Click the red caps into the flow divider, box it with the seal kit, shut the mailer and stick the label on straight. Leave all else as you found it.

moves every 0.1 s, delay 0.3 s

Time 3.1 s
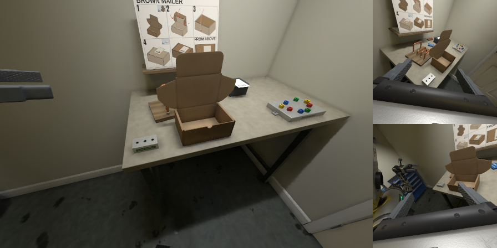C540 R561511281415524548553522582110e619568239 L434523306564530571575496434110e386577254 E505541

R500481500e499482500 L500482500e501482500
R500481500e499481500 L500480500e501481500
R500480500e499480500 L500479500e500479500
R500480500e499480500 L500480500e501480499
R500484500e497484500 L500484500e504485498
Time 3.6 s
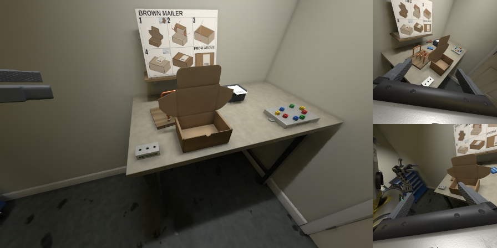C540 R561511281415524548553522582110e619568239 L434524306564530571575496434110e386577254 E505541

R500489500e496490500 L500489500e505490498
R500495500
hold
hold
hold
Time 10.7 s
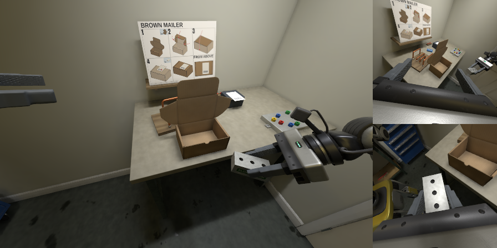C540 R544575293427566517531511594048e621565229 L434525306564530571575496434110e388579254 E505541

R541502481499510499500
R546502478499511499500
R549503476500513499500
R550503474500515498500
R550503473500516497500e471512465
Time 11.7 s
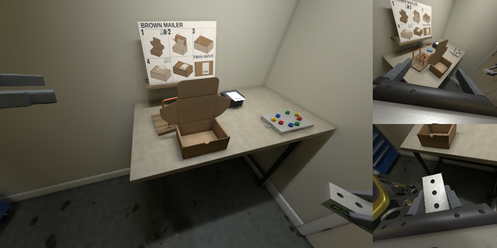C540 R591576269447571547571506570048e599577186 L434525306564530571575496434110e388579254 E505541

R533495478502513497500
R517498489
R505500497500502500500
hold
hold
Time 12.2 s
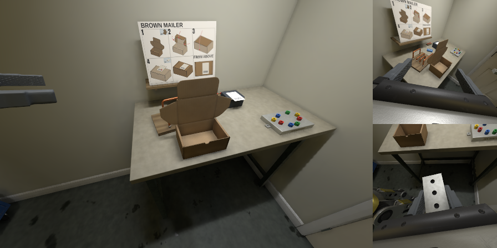C540 R609574257464571561586500551048e591578179 L434525306564530571575496434110e388579254 E505541

B500500497
B500500490
B500500479
B500500467
R500499499 B500500456
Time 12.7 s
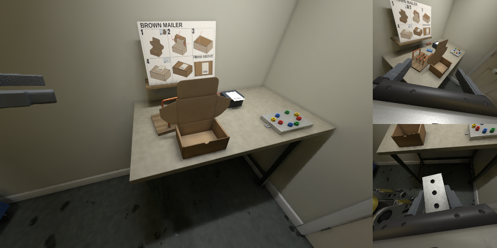C540 R609574257464571561586500551048e591578179 L434525306564530571575496434110e388579254 E505541

B500500446
R500499499 L501500501 B500500438
B500500432
B500500427
B500500423
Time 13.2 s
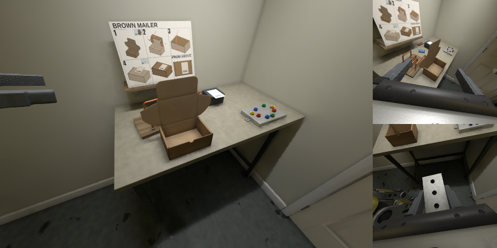C540 R609574256464571561586500551048e591578179 L434525306564530571575496434110e388579254 E505541

R500499499 B500500422
B500500422
B500500423
B500500427
B500500432
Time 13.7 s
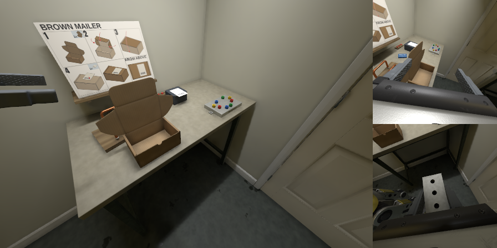C540 R609574256464571561586500551048e591578179 L435525307564530571575496434110e388579254 E505541

B500500439
B500500447
R500499501 L499500499 B500500456
B500500466
B500500478
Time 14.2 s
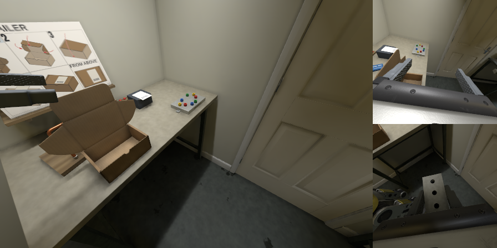C540 R609574256464571561586500551048e591578179 L435525307564530571575496434110e388579254 E505541

L499500500 B500500490
R499499501 B504500501
B513500513
L499500501 B524501524
R500500503 B536501535
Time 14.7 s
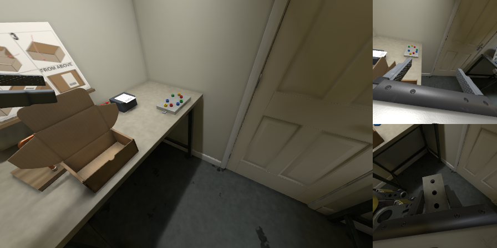C540 R609574257464571561586500551048e591578179 L434525306564530571575496434110e388579254 E505541

B546502544
B554502551
L499501501 B560503557
B564503562
B565504564
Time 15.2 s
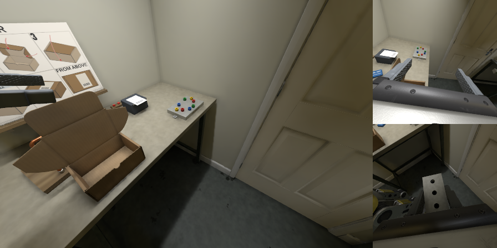C540 R609574257464571561586500551048e591578179 L434525306564530571575496434110e388579254 E505541

B565504563
R499499500 B562504561
B558503557
R500499499501500500500 B551503550
B543502542
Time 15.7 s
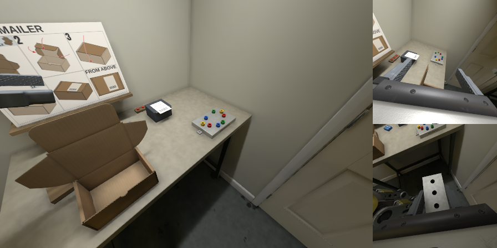C540 R609574257464571561586500551048e591577179 L434525306564530571575496434110e388579253 E505541

B533501532
B522500522
R500498497 B511500511
L501499498 B503500505
B499500508
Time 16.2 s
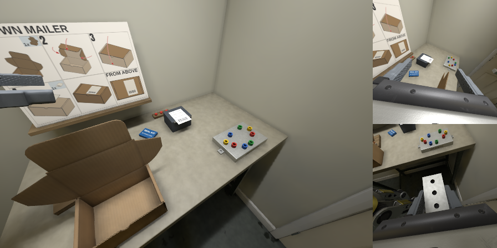C540 R609574257464571561586500551048e591578179 L434525306564530571575496434110e388579253 E505541

B499500517
B500500526
B501500534
L499500500 B501500542
R500499501 B500500549
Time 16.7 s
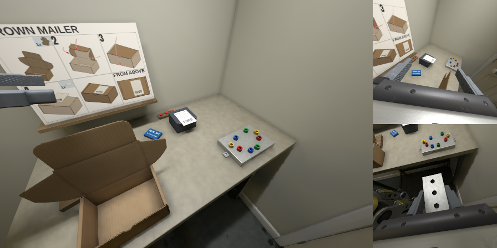C540 R609574257464571561586500551048e591578179 L434525306564530571575496434110e388579254 E505541

B500500556
L499500499 B500500562
B500500567
B500500571
B500500576
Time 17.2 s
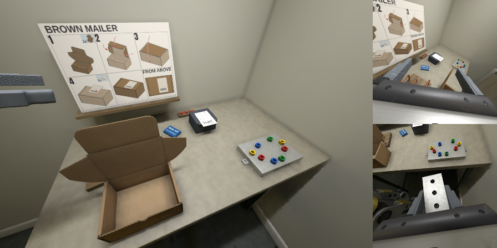C540 R609574257464571561586500551048e591578179 L434525306564530571575496434110e388579254 E505541

B500500579
B500500581
B500500582
B500500583
B500500583
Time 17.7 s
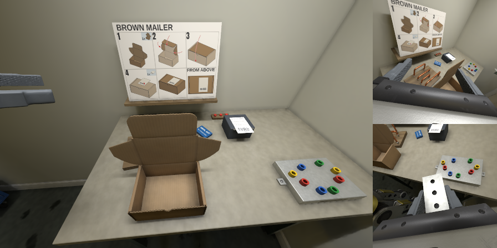C540 R609574257464571561586500551048e591578179 L434525306564530571575496434110e388579254 E505541

B500500581
B500500579
B500500576
B500500573
B500500568
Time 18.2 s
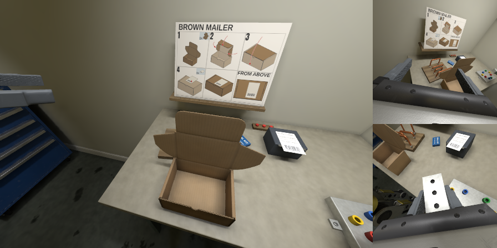C540 R609574257464571561586500551048e591578179 L434525306564530571575496434110e388579254 E505541

B500500563
B500500557
B500500550
B500500543
B500500535
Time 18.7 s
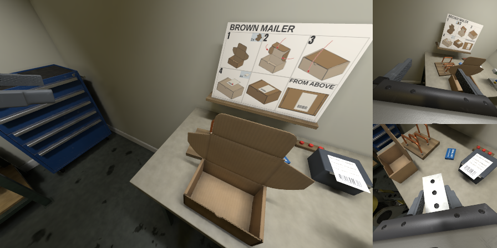C540 R609574257464571561586500551048e591578179 L434525306564530571575496434110e388579254 E505541

R500499499 L500500501 B500500528
B500500520
B500500511
R500500499 L501500500
hold
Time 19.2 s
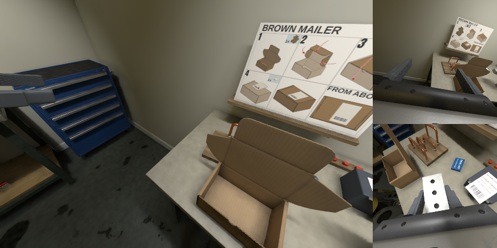C540 R609574257464571561586500551048e591578179 L434525306564530571575496434110e388579254 E505541

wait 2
E499500
E486501
E459502
E428504
E409505
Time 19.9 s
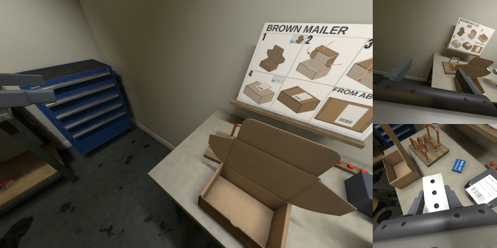C540 R609574257464571561586500551048e591578179 L434525306563530571576496435110e388579253 E505541

E410505
E433503
hold
hold
hold
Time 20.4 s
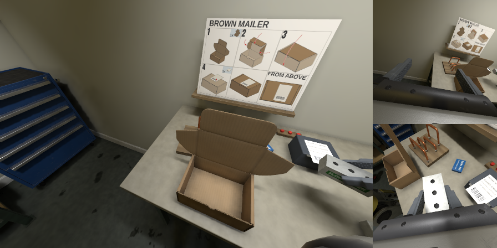C541 R591574297444571543561500580048e603577218 L410525276532530590595496468110e386578210 E483542

hold
hold
hold
R499502501
R497519507500504500500
R494537514500508500500
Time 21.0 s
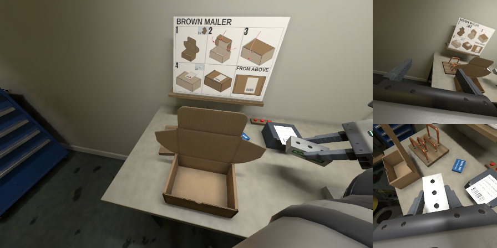C542 R584574304440571538553500585048e603577227 L406525268524530592597496476110e389578200 E478542

R491545517500509500500
R491546518500509500500
R491546519500509500500
R492544518500509500500
R495535512500507500500
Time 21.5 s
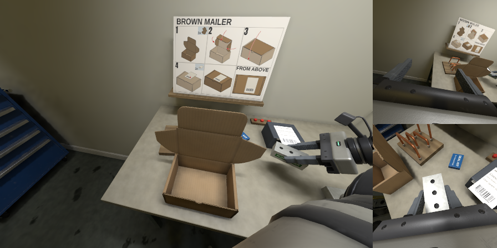C542 R581592312445571545563500578048e595584224 L406525268524530592597496476110e389578200 E478542

R497525505500505500500
R499519501
R500516500
R500511500
R500507500
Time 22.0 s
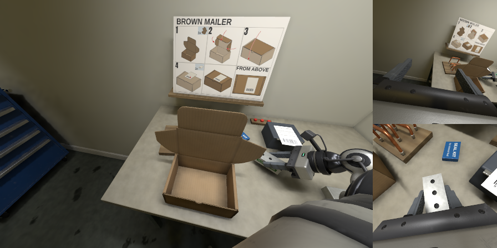C542 R578610317450571550571500570048e587590222 L406525268524530592597496476110e389578200 E478542

R500503499
hold
hold
hold
R500500500500501500516
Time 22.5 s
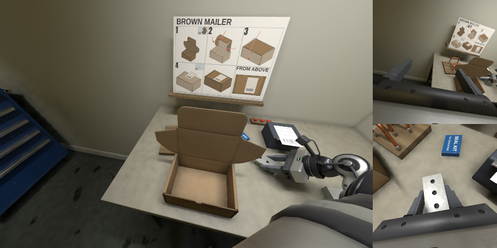C542 R578614317450571550571500570048e586590222 L406525268524530592597496476110e389578200 E478542

hold
R500500500500500500500
hold
R502496499
R504489496
R505483494
